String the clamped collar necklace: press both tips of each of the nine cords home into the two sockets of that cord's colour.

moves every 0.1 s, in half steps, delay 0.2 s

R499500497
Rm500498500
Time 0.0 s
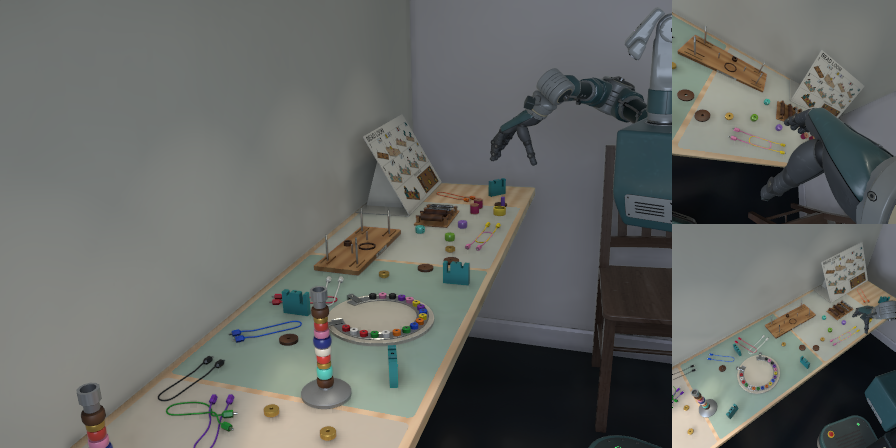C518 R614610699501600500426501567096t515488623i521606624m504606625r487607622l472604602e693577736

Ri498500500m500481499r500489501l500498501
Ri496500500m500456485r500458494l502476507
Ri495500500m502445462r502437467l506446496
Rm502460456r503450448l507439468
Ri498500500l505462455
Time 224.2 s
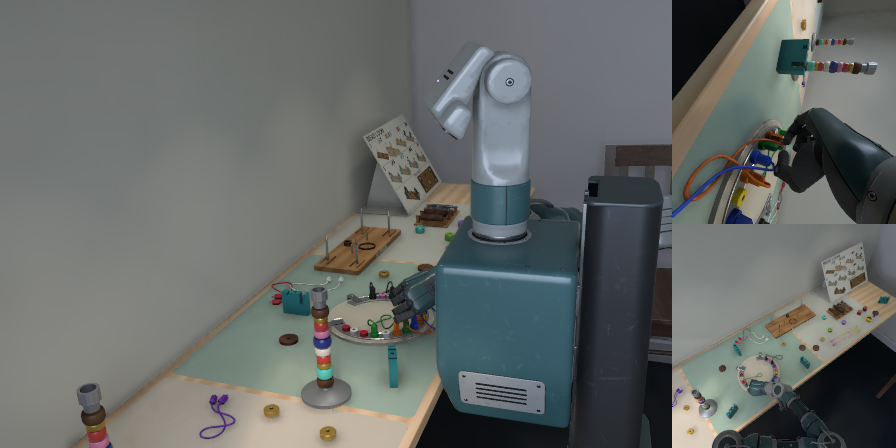C518 R525662576444567549434500425005t517532606i518562607m506544573r490541562l479540556e635602537

R476452486494504494500i500499500r500500502l500500501
R461438480492506491500
R447430472488508489500r500499501
R429426462484510484500r500499501
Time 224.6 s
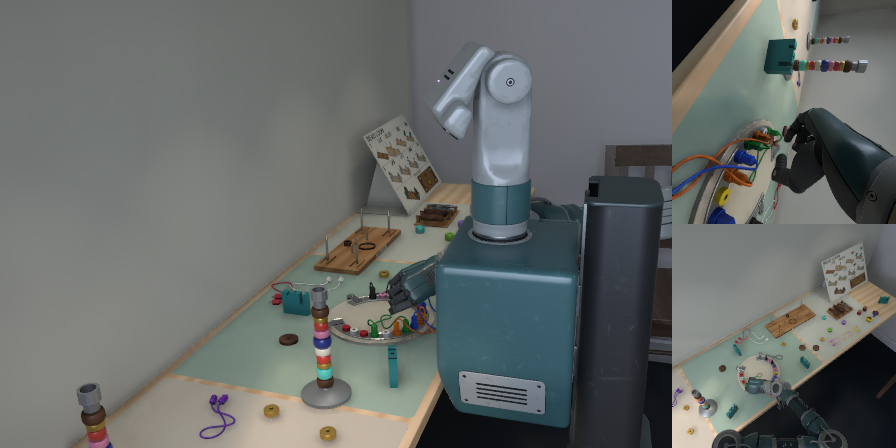C518 R523654575447570548433500426010t517529607i517565608m506544574r490541564l479539559e633593541

R416430453480510482500
R406440447478512483500
R402450447478514483500
R398464445478514485500
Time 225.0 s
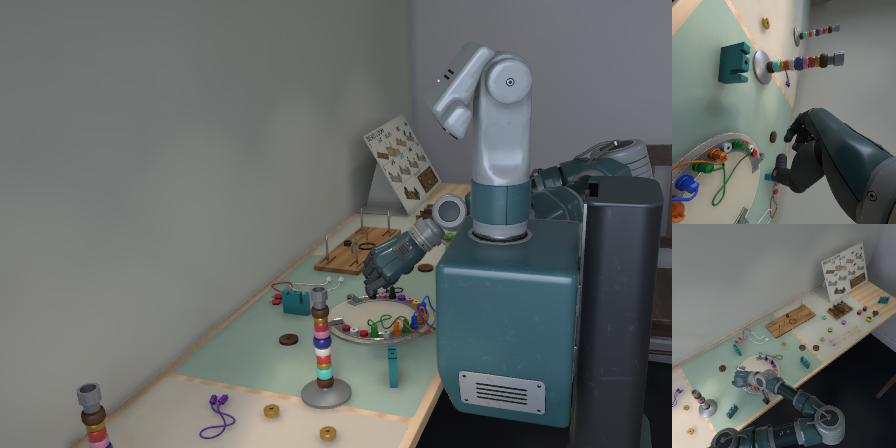C518 R511642568458579544429501430010t517529607i517565608m506544574r490540565l479539559e623578552

R394474444478514485500
R393486442477514484500
R389494440477514484500
R390502438478512485500
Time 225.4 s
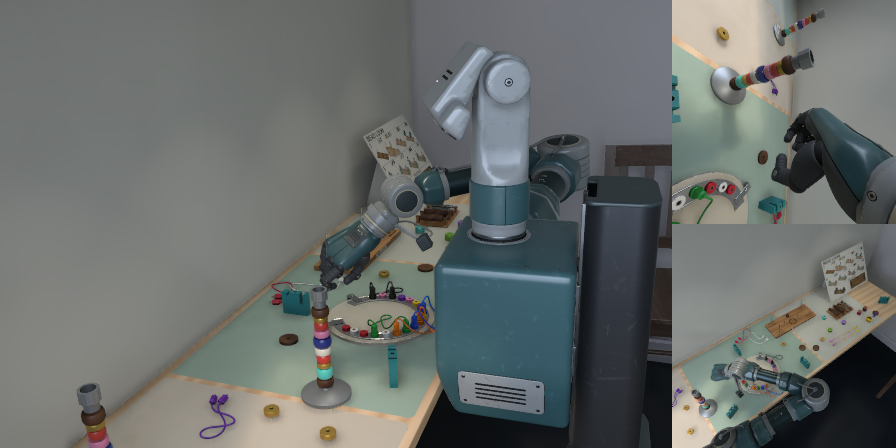C518 R491635557472590535423501437010t517529607i517565608m506544574r490540565l479539559e602582570

R392508439477512487500e347568526
R398518440477512487500e363552510
R403530443477512487500e377546497
R409546446476512486500e392548487
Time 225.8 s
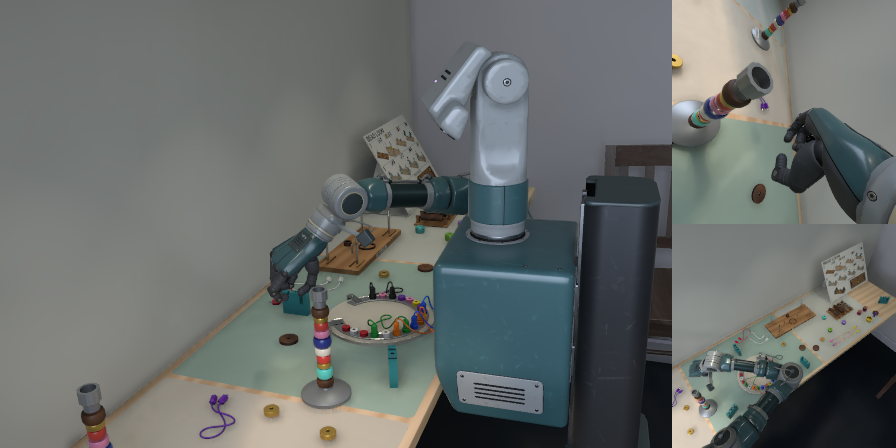C518 R469635545486597522417500444010t517529607i517565608m506544574r490540565l479539559e569600581

R413558451475512488500e403544480
R423570457476510489500
R435576465480510491500
R448572470483508493500
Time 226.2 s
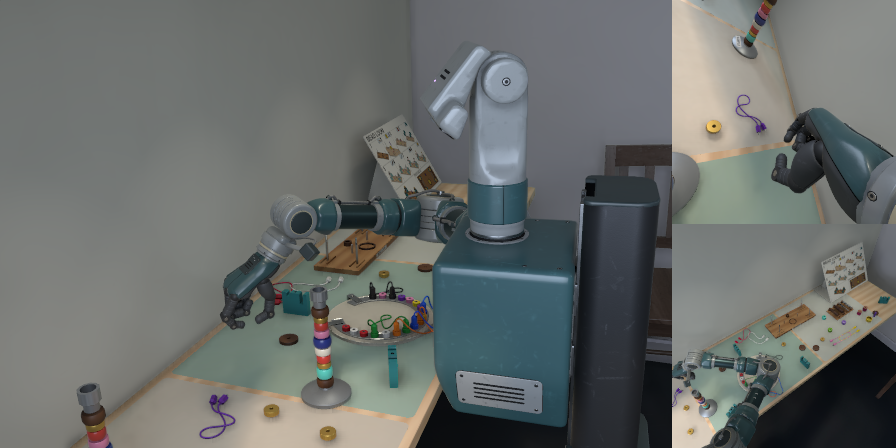C518 R450644533497600506412500452010t517529607i517565608m506544574r490540565l479539559e544609578

R461562476487508495500
R475548483492504498500
R487534490496502500500
R496518495
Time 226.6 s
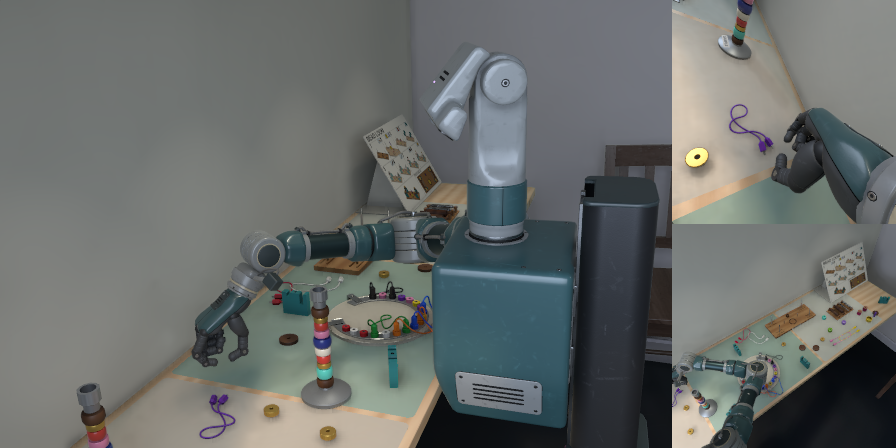C518 R439659526504600493410501457010t517529607i517565608m506544574r490540565l479539559e533617573

R498506496
hold
hold
hold
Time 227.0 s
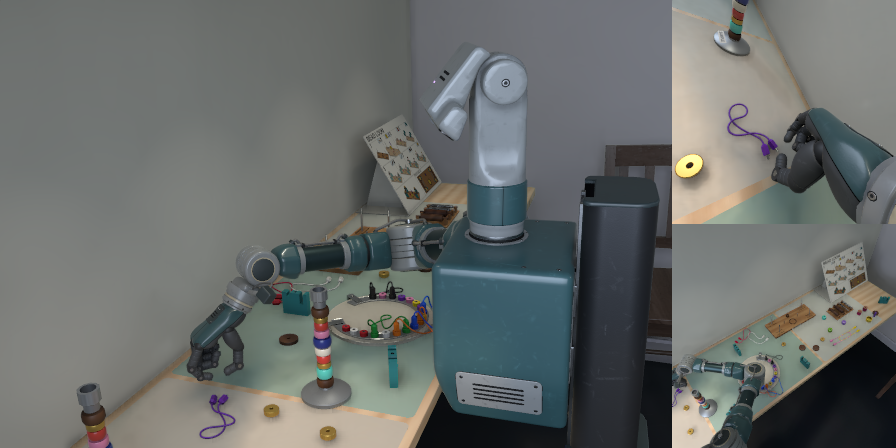C518 R437664525505599491409500458010t517529607i517565608m506544574r490540565l479539559e532620571

hold
hold
R504498498
hold
R504498498
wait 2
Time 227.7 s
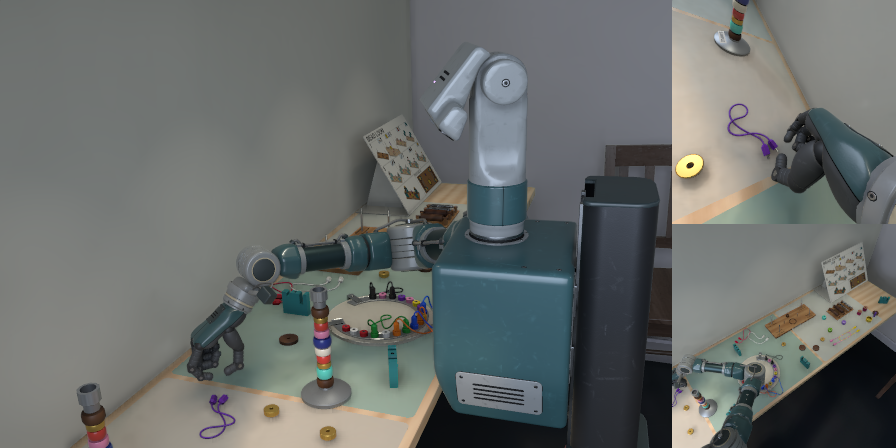C518 R437664525504599491409500458010t517529607i517565608m506544574r490540565l479539559e532620572

R502500497
R507500488497496498500
R511502476492492498500
R515504465489488496500
R520508456488484493500
R522512453486482492500
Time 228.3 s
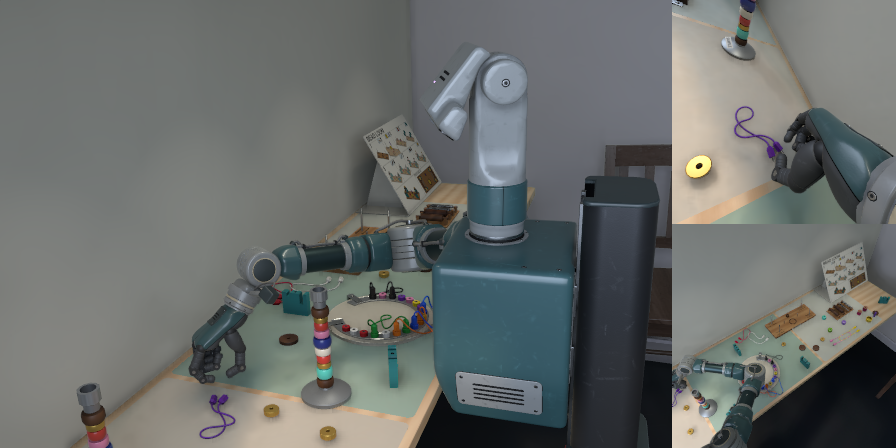C518 R439664522506599487411500455010t517529607i517565608m506544574r490540565l479539559e532620571

R523516451486482492500
R523522455486482492500
R520526461489484491500
R513526473492490493500
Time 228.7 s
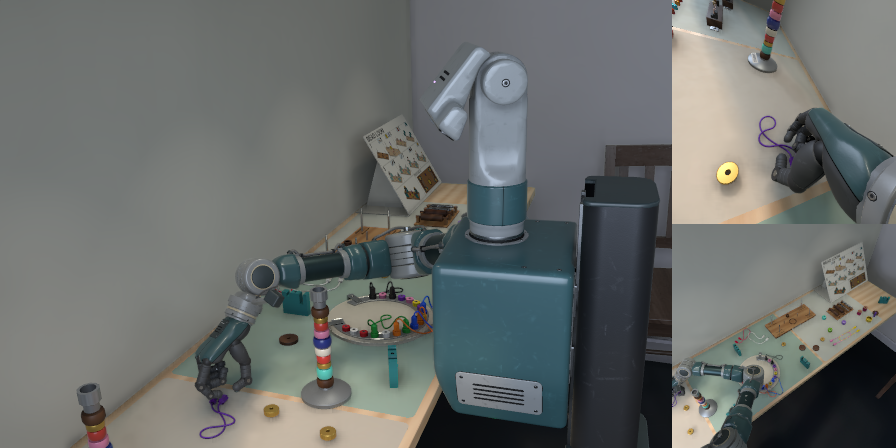C518 R444667512515596478418500443010t517529607i517565608m506544574r490540565l479539559e531624569

R508526482496494495500
R505526491
R503522495
R501516498
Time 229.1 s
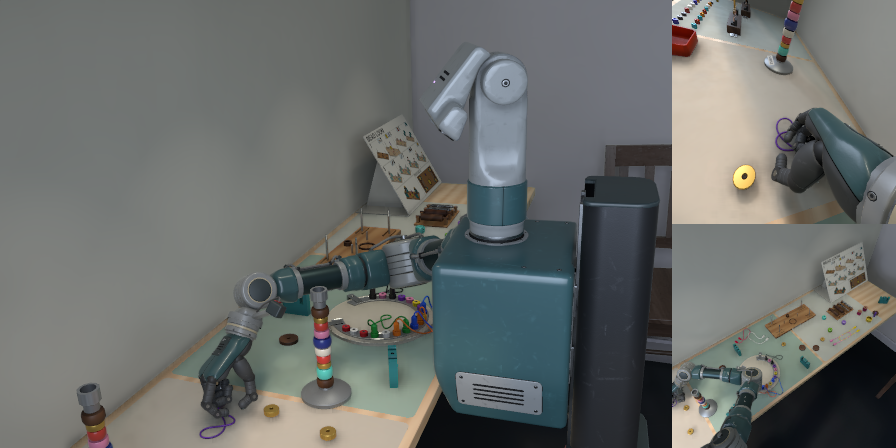C518 R446672508520595475421500438010t517529607i517565608m506544574r490540565l479539559e530627568

R501512498
R501508498
hold
hold
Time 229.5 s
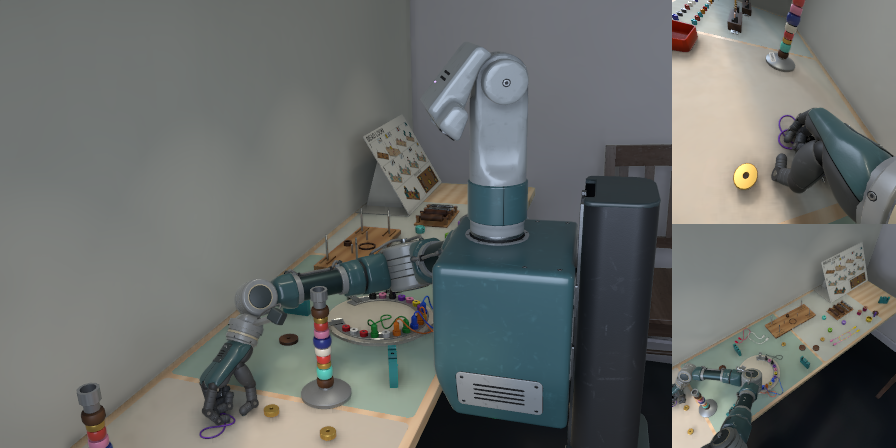C518 R446675507519595475421500438010t518529607i518564607m506544574r490540565l479539559e530628567

R500502500t500505500i500496501
R500500500
R499498497i501496501
R499500497t500502500i501495500
R500502496t500502500i501495500
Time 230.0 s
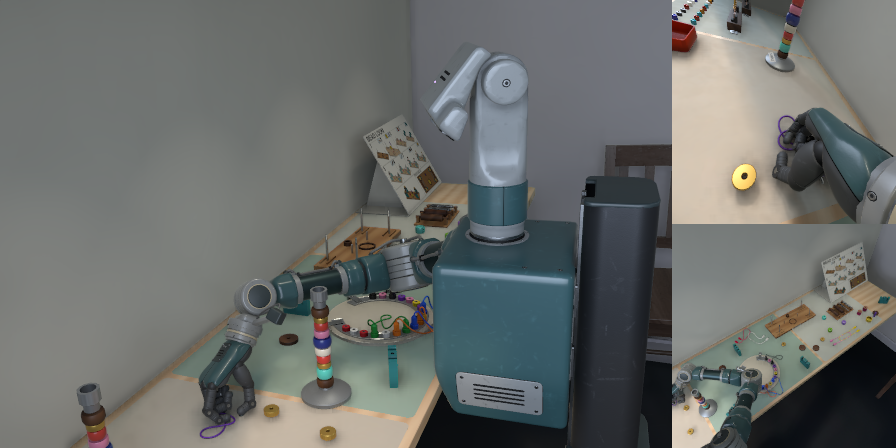C518 R446675508519595475421500438004t518533607i518561608m506544574r490540565l479539559e530628567

R500504496i500495500
Rt500502499i500495500
Rt500503500i500495500
Rt500503500
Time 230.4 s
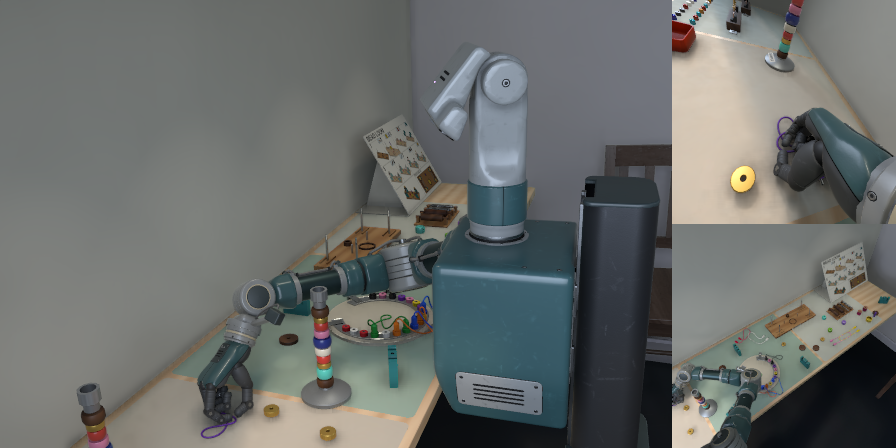C518 R445675507519595475421500438000t518535607i519555608m506544574r490540565l479539559e529628566

Rt500503500i501496500
Rt500504500i501496500
Rt500504500
Rt500505499i500497499
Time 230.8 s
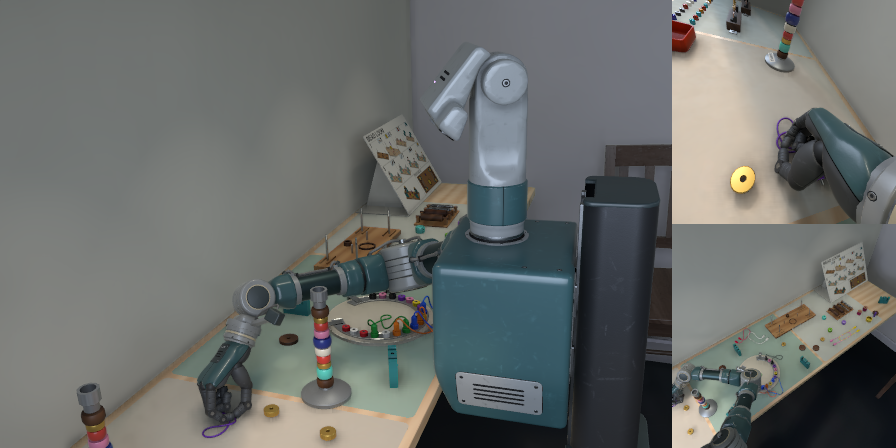C518 R445675507519595475421500438000t518538607i520551607m506544574r490540565l479539559e529629566

Rt500505499
Rt500505499
R499496502t500505499
R498486503t500506499e495486504
R492472507502500501500
R488458509503500502500t502511492i502490493m500500499r500500499l500500499
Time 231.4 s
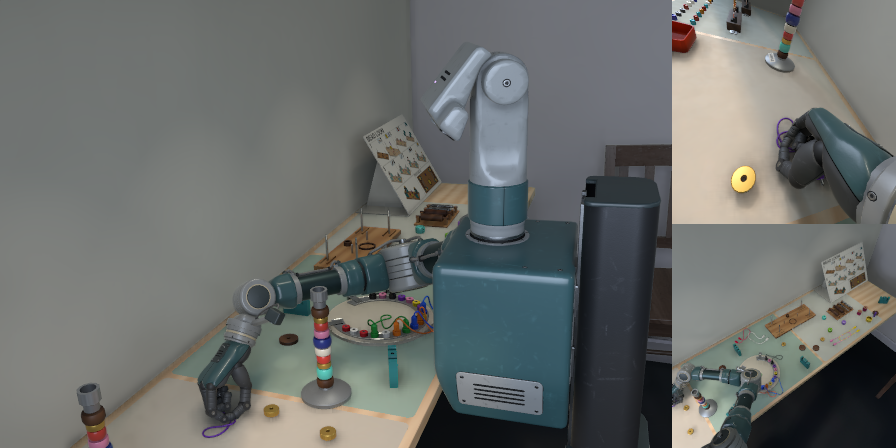C518 R445674507519595475421500438000t517541608i519551608m506544574r490540565l479539559e529628566

R484444512503502502500t504520484i504482485m500500497r500500497l501500497
R480434519503504502500t506526477i506476477
R477430524504508505500t506525478i506476478m500500497r500500497l501501497
R475430532505512503500t506525479m500500497r500500497l501500498
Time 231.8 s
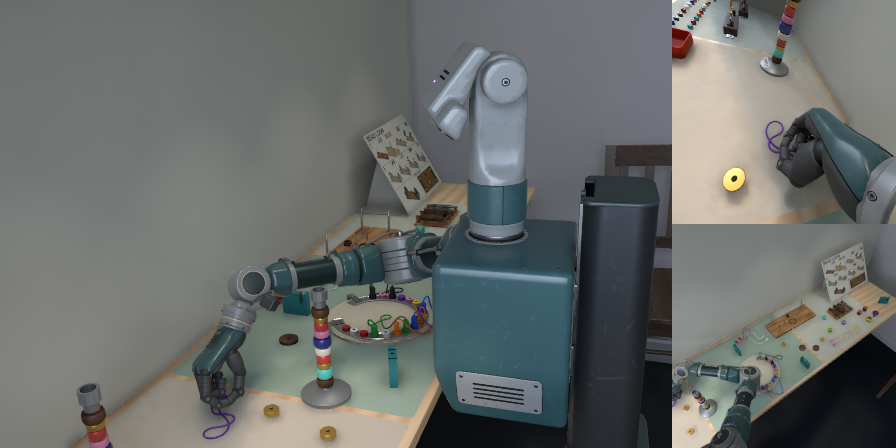C518 R443667510519596477421501439000t516543607i520551608m506544573r490540564l479539558e527624568

R476436542505520503500t503513491i502488491m500500497l500500498
R479446550503528502500i502488492m500500497r499501498l500501498
R483462562503534502500t503512492m500500497r499501498l500501498
R487474568502540501500t503512491i502489492m500500497r500501497l500501498
